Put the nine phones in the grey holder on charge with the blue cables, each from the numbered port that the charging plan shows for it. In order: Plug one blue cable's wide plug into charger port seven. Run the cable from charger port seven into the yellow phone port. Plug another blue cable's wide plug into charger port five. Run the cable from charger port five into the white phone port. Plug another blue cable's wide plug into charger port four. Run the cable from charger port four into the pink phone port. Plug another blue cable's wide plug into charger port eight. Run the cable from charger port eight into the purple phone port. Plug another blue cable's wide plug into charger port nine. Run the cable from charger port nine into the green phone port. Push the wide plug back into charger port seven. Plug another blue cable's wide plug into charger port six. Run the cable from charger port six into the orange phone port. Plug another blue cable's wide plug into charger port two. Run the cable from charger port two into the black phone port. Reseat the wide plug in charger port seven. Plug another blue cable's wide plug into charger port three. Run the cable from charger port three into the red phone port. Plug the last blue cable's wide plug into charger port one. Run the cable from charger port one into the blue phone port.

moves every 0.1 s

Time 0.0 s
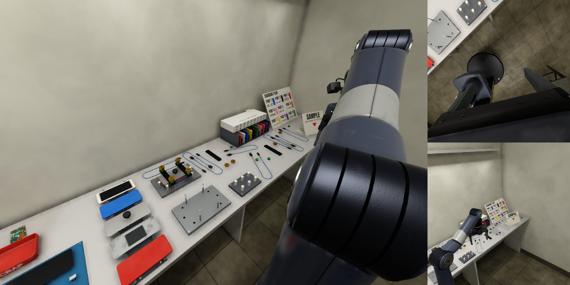C531 R582563344500600500594500533110e535532280 E481531

hold
R500498500
R500494500e500494500
R500488500e500487500
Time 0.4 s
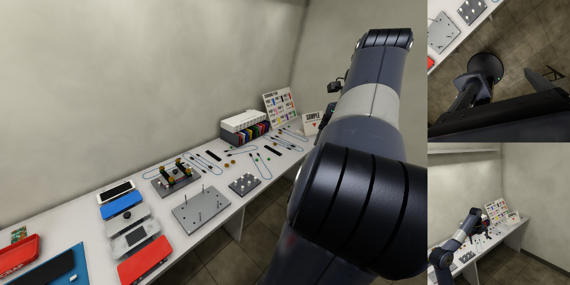C531 R582562344500600500594500533110e535533280 E481531

R500482500e500481500
R500478500e500480500
R500473500e501479501
R500475500e501479501
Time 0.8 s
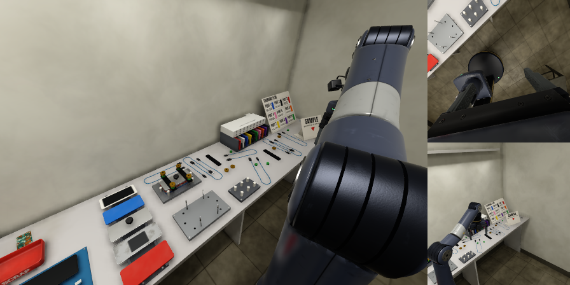C531 R582561344500600500594500533110e536534280 E481531

R500478500e500479500
R500480500e500479500
R500479500e500479500
R500478499e499479499
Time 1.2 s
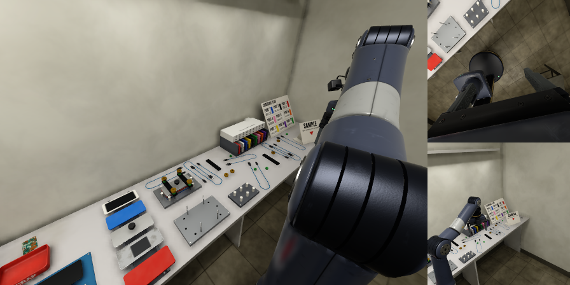C531 R582561344500600500594500533110e536534280 E481531

R500478499e500479499
R500479500e500479500
R500479500e500480500
R500478500e500479500
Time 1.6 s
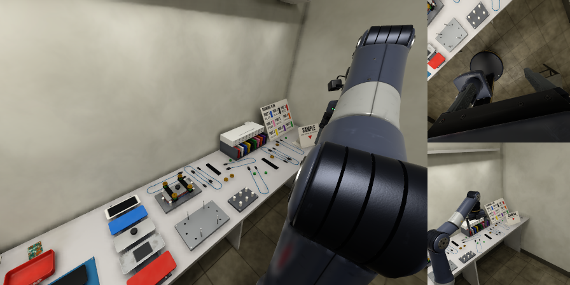C531 R582561344500600500594500533110e536534280 E481531

R500478500e500478500
R500479500e500479500
R500479500e500479500
R500482500e499479499
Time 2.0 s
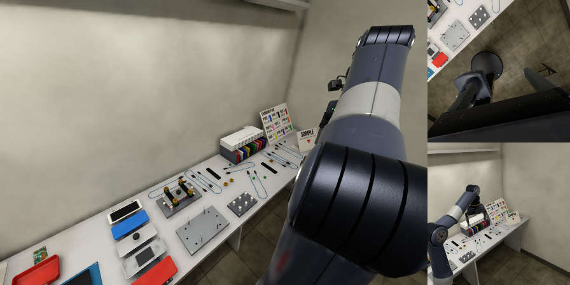C531 R582561344500600500594500533110e536534280 E481531

R500487500e498480498
R499492500e499488498
hold
hold
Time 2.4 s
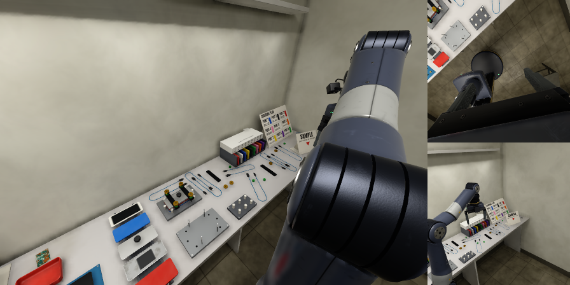C531 R582563344500600500594500533110e535532280 E481531

hold
hold
hold
B501497501
B502491503
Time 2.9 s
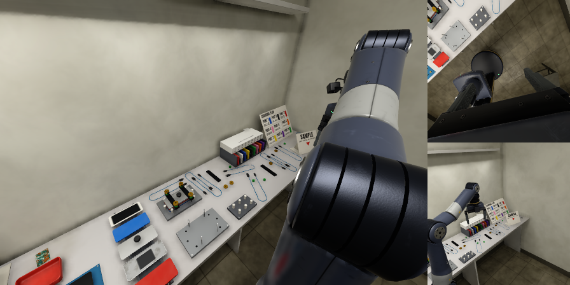C531 R582562344500600500594500533110e535532280 E481531

B503485505
B505479506
B506473508
B507467510
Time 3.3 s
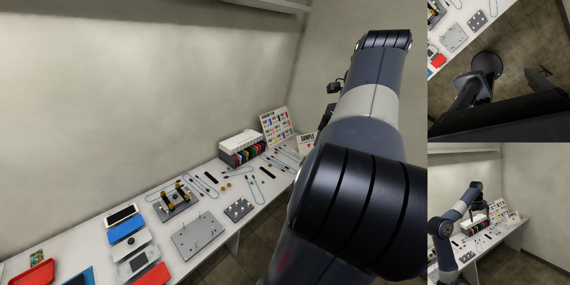C531 R582562344500600500594500533110e534532279 E481531

B509461512
B510457514
B511452515
R501500500 B512448516
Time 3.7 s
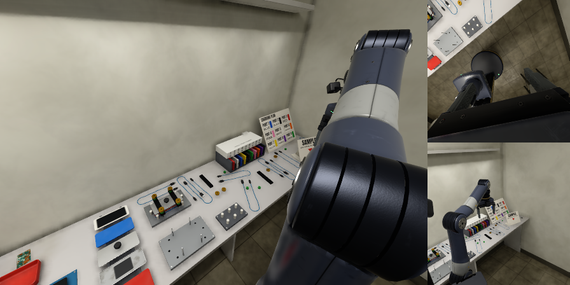C531 R582562344500600500594500533110e533532279 E481531

B513443518
B514440519
B515438519
B516435520
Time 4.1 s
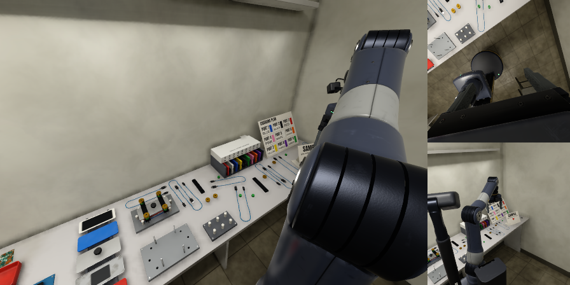C531 R582563344500600500594500533110e535532280 E481531

B516432521
B516431522
B517431522
B517430522
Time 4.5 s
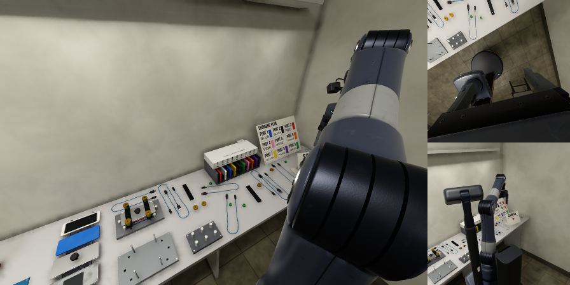C531 R582563344500600500594500533110e532532278 E481531

B517429522
B516430522
B516433521
B516433521
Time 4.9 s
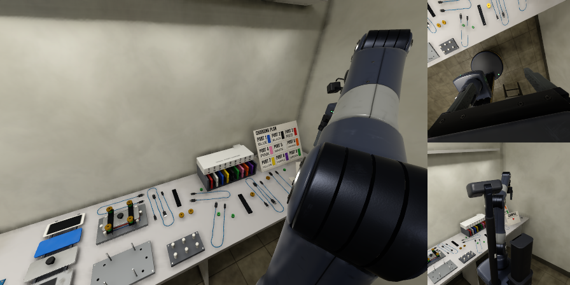C531 R582562344500600500594500533110e535532280 E481531

B515436520
B514440519
B514443518
B513446517
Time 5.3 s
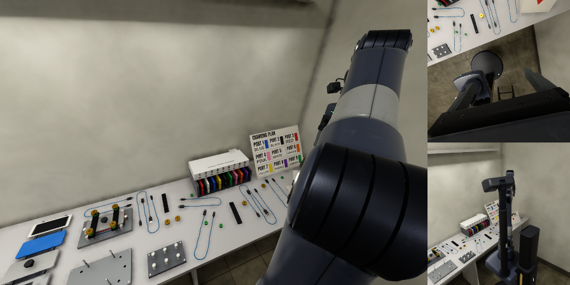C531 R582563344500600500594500533110e533532278 E481531

B511450515
B510455514
B509461512
B508466511
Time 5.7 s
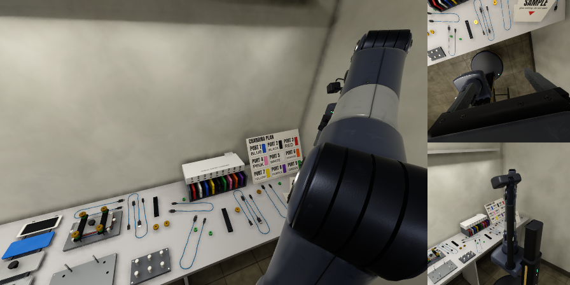C531 R582563344500600500594500533110e534532279 E481531

B507471509
B505478507
B503484505
B502489503
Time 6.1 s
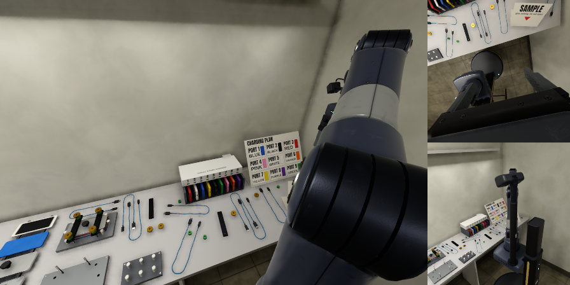C531 R582563344500600500594501533110e535532280 E481531

hold
hold
hold
hold
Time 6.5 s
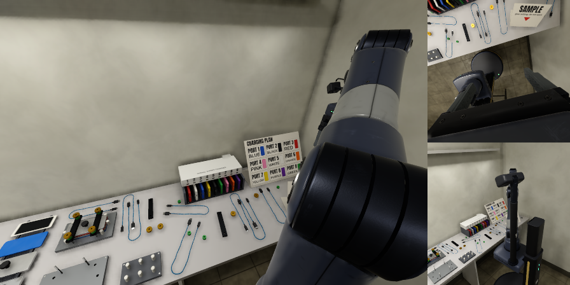C531 R582563344500600500594500533110e535532280 E481531

hold
E506507
E526529
E552556
E569575
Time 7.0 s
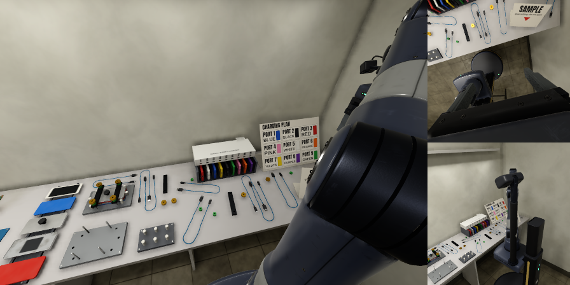C539 R596560334500600500598500521110e542530276 E489539

E566573
E545550
hold
hold
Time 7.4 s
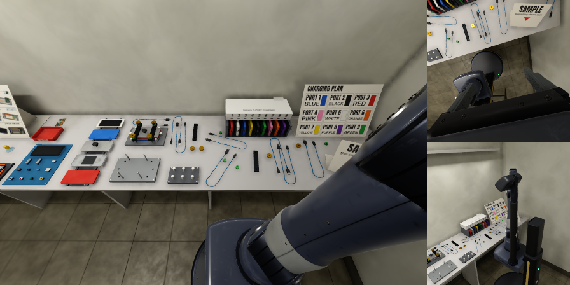C551 R614556317500600500600500501110e550526270 E500552

hold
hold
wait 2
R495504504500498500460
R488510509501497500460
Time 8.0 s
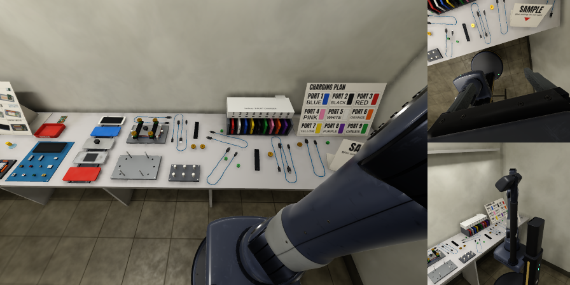C552 R614557317500600500600500502106e549526270 E500552

R478517516501494500460
R470523522501492500460
R463530529502490500460
R458534533502488500460
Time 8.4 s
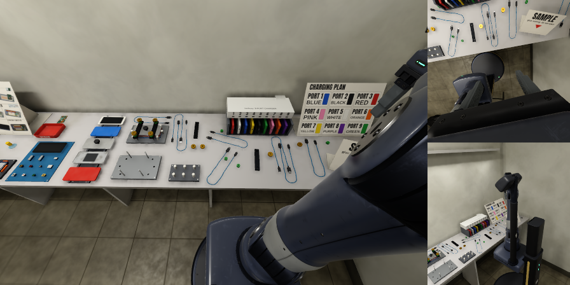C552 R604565324500600501599500511075e543525266 E500552

R456535534502487501460
R456536534502487501462
R455537535502487501500
R455536535503487501500
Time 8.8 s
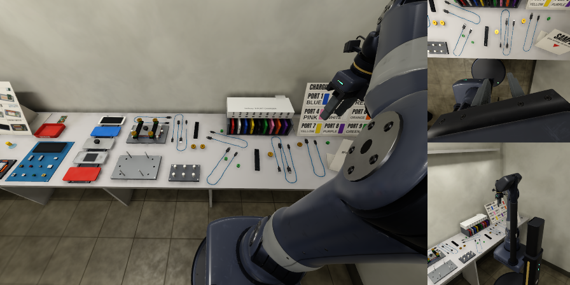C552 R584581339499600503595500531039e542525265 E500552

R456535534503487501500
R455536534502487502500
R455537536502487502500
R456536536502488502500
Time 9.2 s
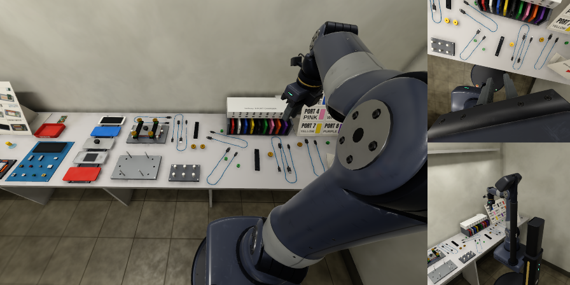C552 R562599356496600505586500551023e543525272 E500552

R455536535503487502500
R455536535503487501500
R455536535502487501500
R456536535502487502500
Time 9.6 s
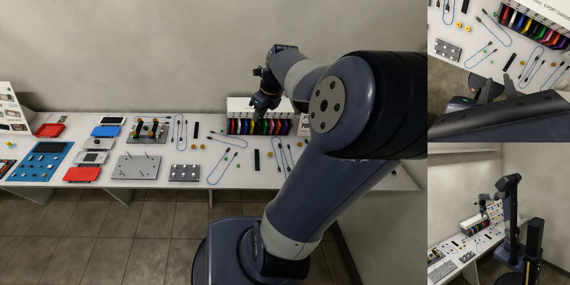C552 R542615371494600507575500566023e542528287 E500552

R455537536502487502500
R456536535502488502500
R456536535502487502500
R456535534502487502500
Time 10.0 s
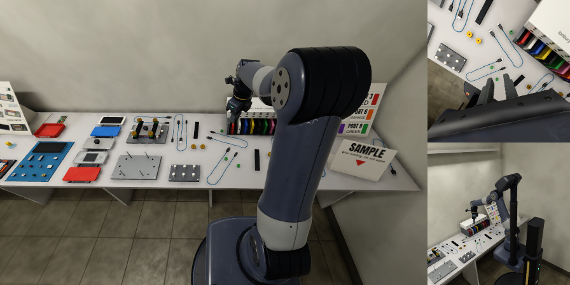C552 R522631386490599507561500580023e537535306 E500552

R455536535502487502500
R457536535502488502500
R459541533501488503500
R463543529501489502500
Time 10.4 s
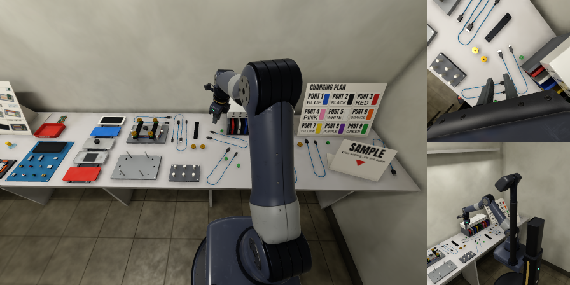C552 R503648400486599506545501590023e528549324 E500552

R471542524502492502500
R479538518502494502500
R487529511501496501500
R494519506
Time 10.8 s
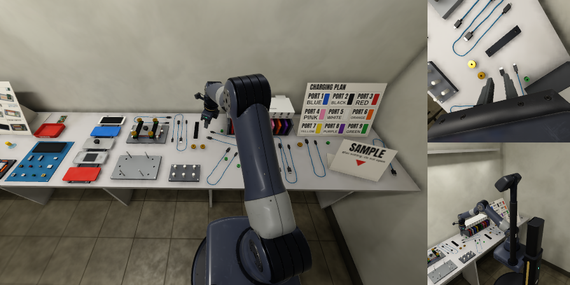C552 R493664408484599506536500593023e522563335 E500552

R498509503501499501500
hold
R501499499500500500500
hold
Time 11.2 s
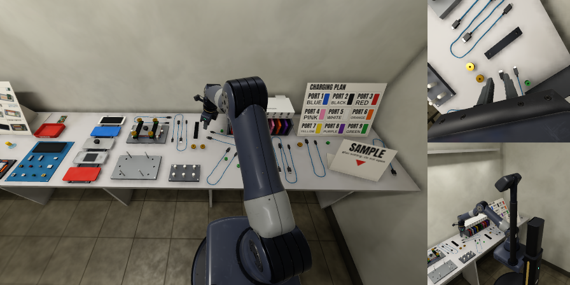C552 R492667409484598506535500594023e521564336 E500552

hold
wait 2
R502499499
R502498498
hold
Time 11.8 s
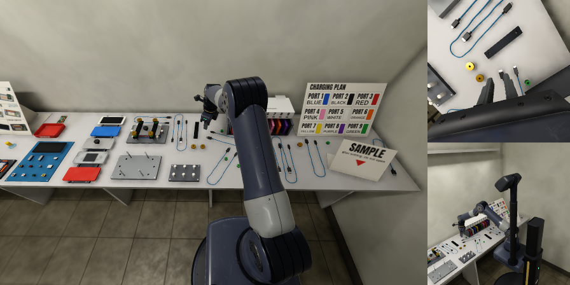C552 R492667409484599506535500594023e521564336 E500552

hold
hold
R502503499
R503507499
R504513499500499500500
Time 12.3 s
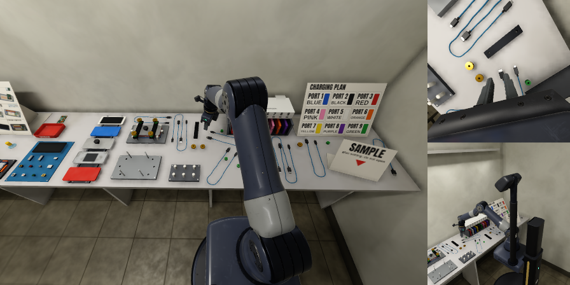C552 R493669409484599506535500594023e521565336 E500552

R505519498
R506525498501499500500
R506526498
R506525498500499500500
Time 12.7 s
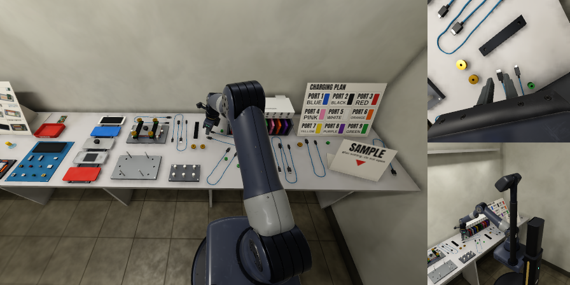C552 R495679408484599506533500594023e521570340 E500552

R505521498
R504515499
R503509499
R502503499
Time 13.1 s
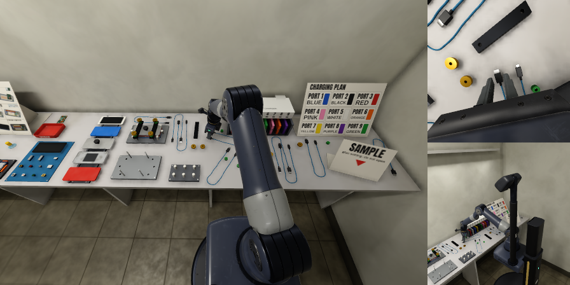C552 R496687408484599506532500595023e522574342 E500552

hold
hold
R501503498501499500500
R501507498
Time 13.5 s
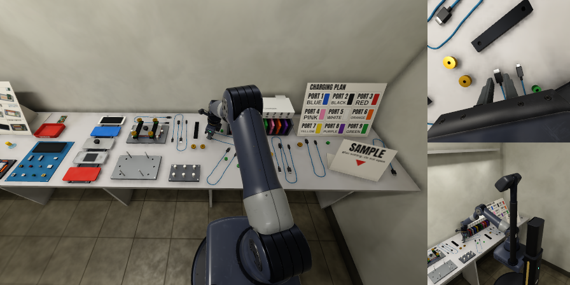C552 R497688408484599506532499595023e522574342 E500552

R501508498
R501507498500500501500
hold
hold
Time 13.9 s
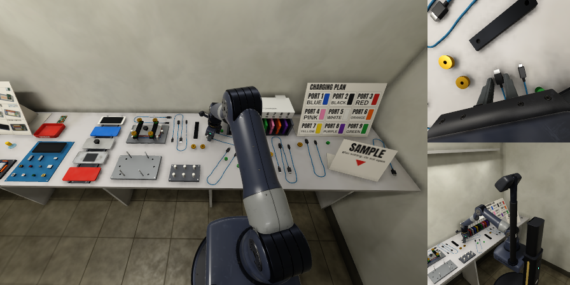C552 R497691407483598506532500595023e522575343 E500552

R501499500
R501499500500500500476
hold
hold
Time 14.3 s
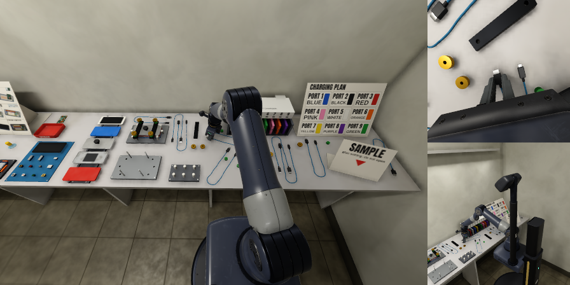C552 R497691407483598506532500595015e522576343 E500552

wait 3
R501498499
R501495499
R502492498
R504490498500502500500
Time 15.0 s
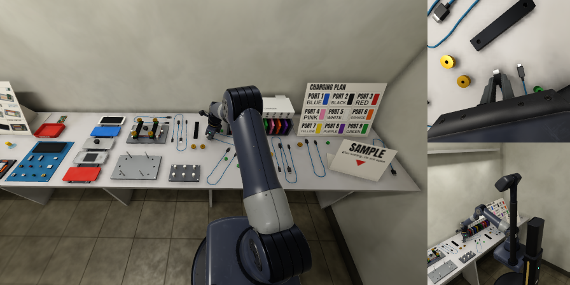C552 R497689407483598506532500595015e522574342 E500552

R506486497500504499500
R509481496499505499500
R512476495499506499500
R515473494500508499500
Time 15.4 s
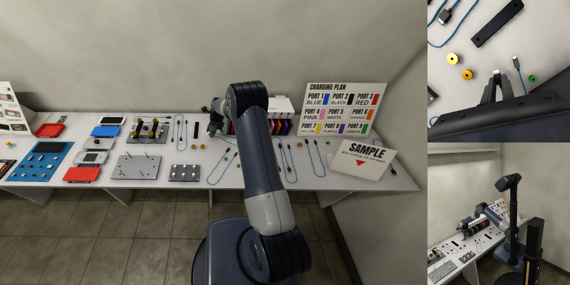C552 R500683406485599506538500593015e524568339 E500552

R518469493500509499500
R520466492499510500500
R523461491499513500500
R526457491500514500500
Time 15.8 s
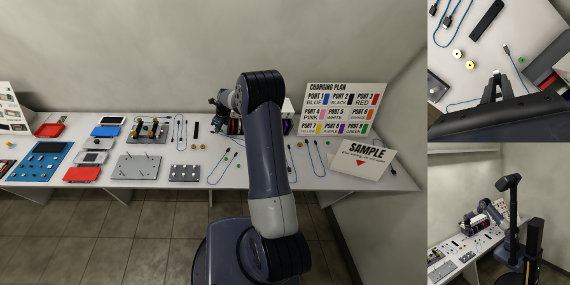C552 R509667403487599509554500584015e529557332 E500552

R528452491501515501500
R529450491501517501500
R530447491501519502500
R531444492503520503500
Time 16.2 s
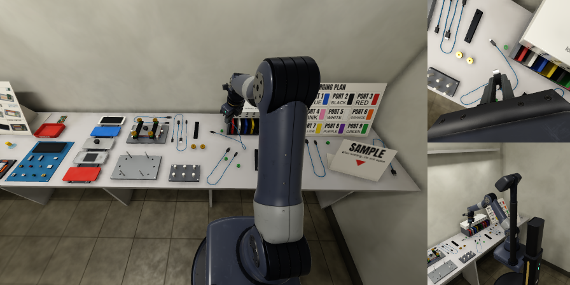C552 R522645400488598514574500568015e536544319 E500552

R528443495504520503500
R525442497505521503500
R521444499506520503500
R519443499507519503500
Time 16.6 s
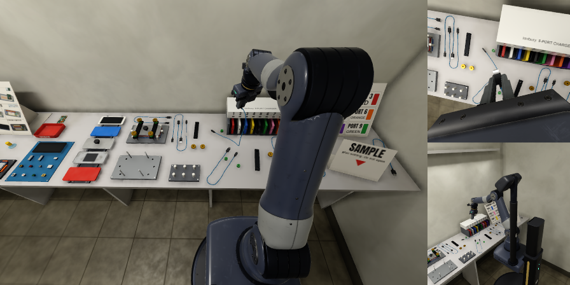C552 R531623399488597523589500545015e541534304 E500552

R517443496507518503500
R515444494506516502500
R513445491505514501500
R511445488505514501500
